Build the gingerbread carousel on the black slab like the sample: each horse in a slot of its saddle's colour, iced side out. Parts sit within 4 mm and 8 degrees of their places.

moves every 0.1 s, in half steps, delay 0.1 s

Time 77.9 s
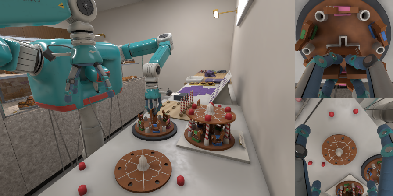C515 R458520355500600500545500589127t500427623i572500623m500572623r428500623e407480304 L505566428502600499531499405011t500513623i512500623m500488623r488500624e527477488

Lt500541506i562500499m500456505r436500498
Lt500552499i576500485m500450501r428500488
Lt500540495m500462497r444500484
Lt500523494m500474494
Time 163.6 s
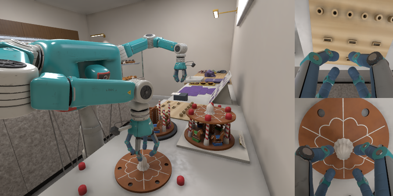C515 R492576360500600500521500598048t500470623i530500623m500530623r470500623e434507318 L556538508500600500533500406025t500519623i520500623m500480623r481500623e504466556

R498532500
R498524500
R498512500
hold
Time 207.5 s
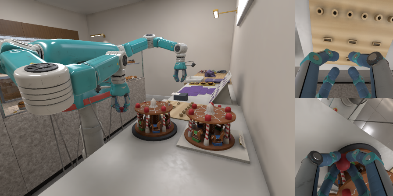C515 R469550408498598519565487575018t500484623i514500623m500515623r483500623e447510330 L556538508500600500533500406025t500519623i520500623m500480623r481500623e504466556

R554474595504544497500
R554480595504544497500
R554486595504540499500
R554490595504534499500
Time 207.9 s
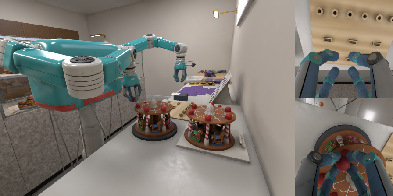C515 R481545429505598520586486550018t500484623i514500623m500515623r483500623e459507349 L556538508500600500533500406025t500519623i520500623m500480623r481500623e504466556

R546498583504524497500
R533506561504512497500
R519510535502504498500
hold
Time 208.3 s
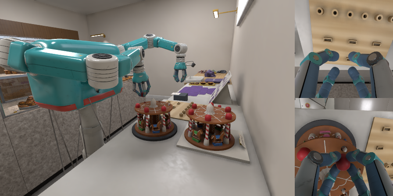C515 R491545446508597521593485533018t500484623i514500623m500515623r483500623e465505366 L556538508500600500533500406025t500519623i520500623m500480623r481500623e504466556

hold
hold
R498498500
R498500502
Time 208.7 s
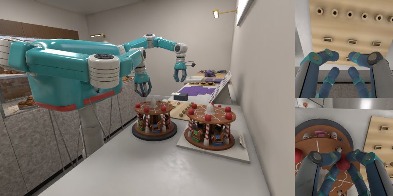C515 R492545448509597521593484532018t500484623i514500623m500515623r483500623e465506368 L556538508500600500533500406025t500519623i520500623m500480623r481500623e504466556

R498514502498500502500
R498526502495500503500e500506508
R498526500e502502508
R498518500
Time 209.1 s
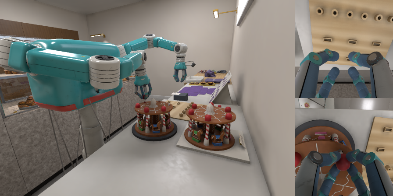C515 R492549448508598519593486533018t500484623i514500623m500515623r483500623e465506369 L556538508500600500533500406025t500519623i520500623m500480623r481500623e504466556

R498512500
R498510500
R500508500
R500508500
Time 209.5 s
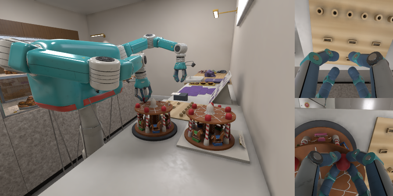C515 R492553448508598519593486533018t500484623i514500623m500515623r483500623e465507369 L556538508500600500533500406025t500519623i520500623m500480623r481500623e504466556

Rt500508496i488500494m499487493r514500493
hold
hold
R498500500t500504498i494500497m499494497r507500497
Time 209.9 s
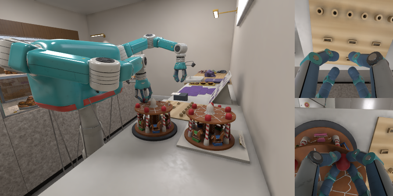C515 R492554448508598519593486533018t500484623i514500623m500515622r484500623e465508369 L556538508500600500533500406025t500519623i520500623m500480623r481500623e504466556

R498504500t500501500i499500500m500500501r500500501
Rt500499500i501500500m500502500r498500500
R498500500t500497500i502500500m500503500r497500500
Rt500496499i503500499m500503499r496500499
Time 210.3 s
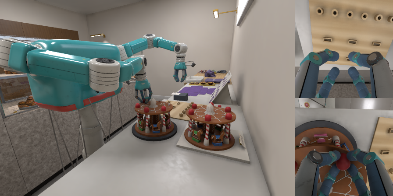C515 R492555448508598519593486533021t500483623i516500623m500517623r482500624e465509369 L556538508500600500533500406025t500519623i520500623m500480623r481500623e504466556

Rt500492500i510500500m500508500r492500500
Rt500490500i510500500m500509500r490500500
R500494500r493500500
R500482500t500496500r494500500
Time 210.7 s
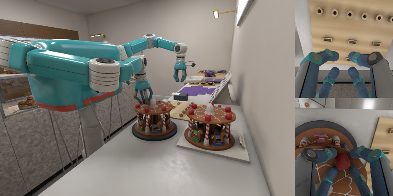C515 R492555448508598519593486533036t500474623i524500623m500524623r475500623e465509369 L556538508500600500533500406025t500519623i520500623m500480623r481500623e504466556

R498466500r498500500
R498450502t500501500r500500501
R498440502r501500500
R498440500
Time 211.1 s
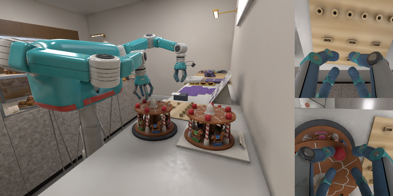C515 R492547448508598519593486533041t500472623i527500623m500527623r472500623e465506369 L556538508500600500533500406025t500519623i520500623m500480623r481500623e504466556

R498450500r501500500
R498470500
R498488502
hold
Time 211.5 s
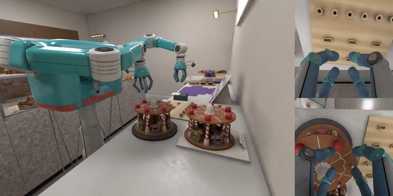C515 R492539448508598519593486533041t500473623i527500623m500527623r473500623e466500370 L556538508500600500533500406025t500519623i520500623m500480623r481500623e504466556

hold
B500500501
B500500507
B500500520
L496496503 B499500537
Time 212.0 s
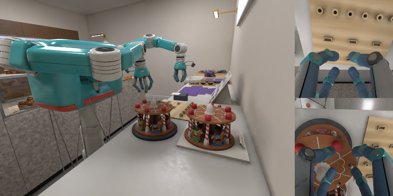C515 R492539449508598519593486534041t500473623i527500623m500527623r473500623e467500370 L555538509500600500534500406025t500519623i520500623m500480623r481500623e504466556

L495496505 B499501550
B499503559
R502498502 L500500502 B499504567
R502498502 B499505573
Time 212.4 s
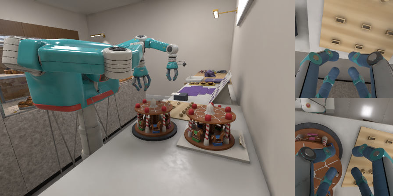C515 R489539460505598520587486547041t500473623i527500623m500527623r473500623e475500377 L543538529500600500547500412025t500519623i520500623m500480623r481500623e488466567

B499507574
B498510570
B498513567
B500514561
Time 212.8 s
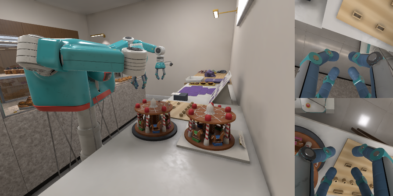C515 R484539474501598521576486564041t500473623i527500623m500527623r473500623e487500390 L522538553500600500564500423025t500519623i520500623m500480623r481500623e460466578

B501516550
B501518535
B502519522
L502496498
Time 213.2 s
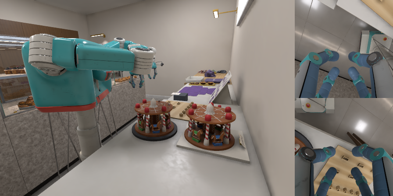C515 R479539482498598520567486573041t500473623i527500623m500527623r473500623e493500400 L507538565500600500574500432025t500519623i520500623m500480623r481500623e440466582

hold
R500498498
hold
hold
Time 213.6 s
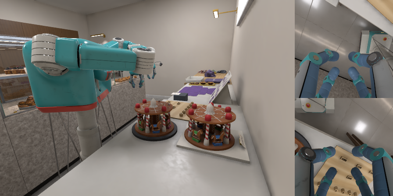C515 R479539482498598520566486574041t500473623i527500623m500527623r473500623e494500402 L506538566500600500575500433025t500519623i520500623m500480623r481500623e437466583

L500498500
hold
hold
hold
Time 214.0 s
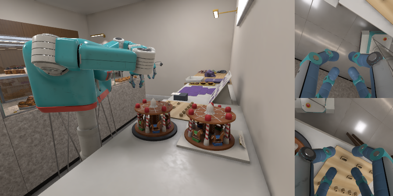C515 R479539482498598520566486574041t500473623i527500623m500527623r473500623e494500401 L506538566500600500574500433025t500519623i520500623m500480623r481500623e438466583

hold
R506496478 B500500500
R515496452
R519494425
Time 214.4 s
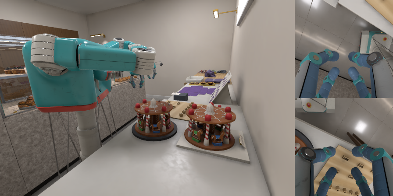C515 R480539479498598520566486574041t500473623i527500623m500527623r473500623e494500399 L506539566500600500574500433025t500519623i520500623m500480623r481500623e438466583

R526492409498500500500
R533494401496502501500
R532494397496502501500
R528492398496502501500
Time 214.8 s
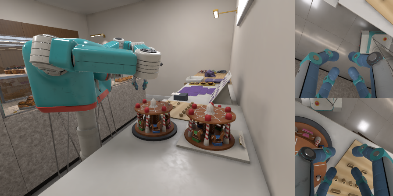C515 R487538460498598519567487573041t500473623i527500623m500527623r473500623e499502382 L506538565500600500574500433025t500519623i520500623m500480623r481500623e438466583

R528492398496500499500
R530494398494500499500
R532496397494502501500
R532496397494502501500
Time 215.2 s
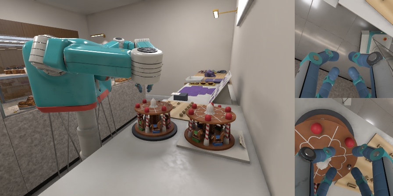C515 R494537438498599516567489573041t500473623i527500623m500527623r473500623e499503361 L506538565500600500574500433025t500519623i520500623m500480623r481500623e438466583

R532498397496502501500
R530502398496502499500
R530504398496502499500
R530506400494502501500
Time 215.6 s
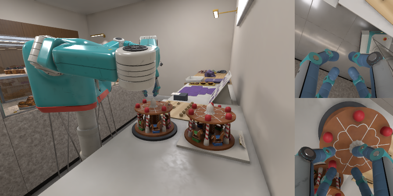C515 R501538416499599513568491573041t500473623i527500623m500527623r473500623e493502341 L506538565500600500574500433025t500519623i520500623m500480623r481500623e438466583

R532510399
R532514399496502499500
R530516400496502499500
R530514400494502499500
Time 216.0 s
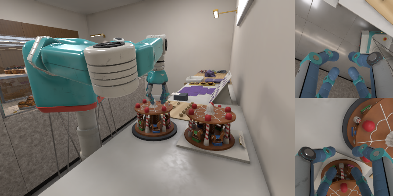C515 R508541394499599511569493572041t500473623i527500623m500527623r473500623e483502324 L506538565500600500574500433025t500519623i520500623m500480623r481500623e438466583

R530514400
R530516400496502499500
R532516397496502499500
R532514399494502499500
